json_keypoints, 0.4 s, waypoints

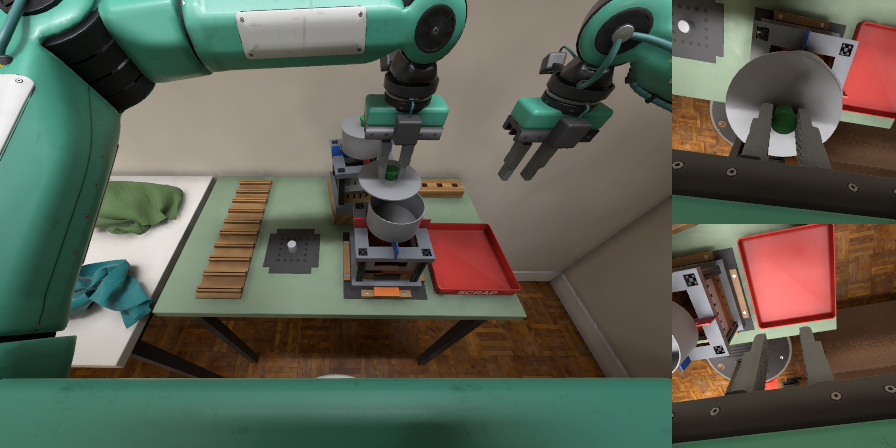R 481 -327 298, 0 0 -100, 0 -100 0, 30. L 483 -102 302, 0 0 -100, -2 -100 0, 22. Base. Head 0 50. Camera 131 -4 575, 64 0 -77, 0 -100 0
{"right": {"points": [480.1, -326.7, 417.7, 480.7, -301.7, 297.6, 480.7, -351.9, 297.7]}, "left": {"points": [482.0, -102.7, 421.7, 482.2, -123.2, 301.6, 482.8, -81.1, 301.8]}, "base": [0.0, 0.0, 0.000], "head": [-0.001, 0.874]}

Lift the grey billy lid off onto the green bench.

{"right": {"points": [474.9, -186.7, 390.6, 475.2, -161.6, 270.7, 475.6, -211.8, 270.6]}, "left": {"points": [565.4, 34.2, 379.0, 565.6, 24.7, 259.0, 566.0, 44.8, 259.1]}, "base": [0.1, -0.1, 0.000]}
